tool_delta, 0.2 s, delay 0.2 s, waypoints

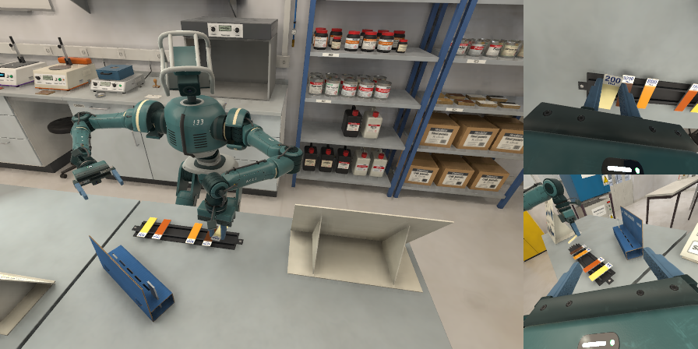R -561 583 743, 69 22 -69, -70 0 -71, 110. L -138 665 607, -5 100 2, -97 -5 23, 29. Base. Camera 751, 1 57 82, 100 -2 0

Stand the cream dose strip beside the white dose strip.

R501500500 L537526481494532510492 B500500500
